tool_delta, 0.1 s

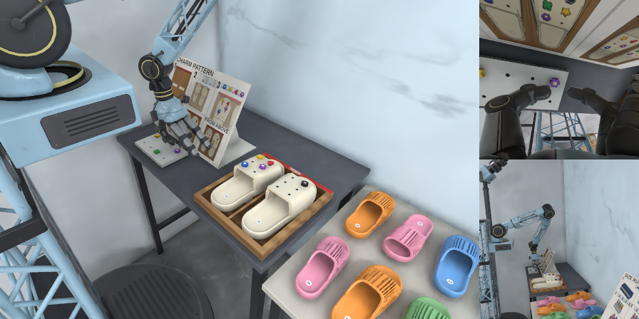R -215 569 827, 12 99 -9, 80 -15 -58, 26, tips 0 -26 158, 30 124 157, 0 23 160, -30 125 157. Camera 1399, 1 61 80, 100 -1 0

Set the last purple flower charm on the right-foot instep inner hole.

R501497503501501497501t500500500i500500500m500500500r500500500
